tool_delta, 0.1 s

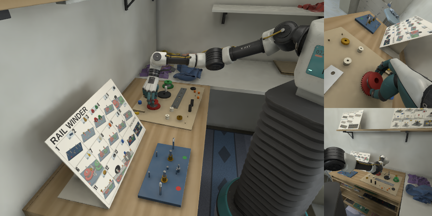R -46 595 1000, 0 100 0, -31 0 -95, 46, tips 15 14 124, 24 75 125, 6 75 125, -10 40 65, -21 39 59. Base. Camera 642, 0 54 84, 100 0 0

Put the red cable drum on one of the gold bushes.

R500501498500500500483t503532492i498485497m500485496r500500498l501500497 B500500500
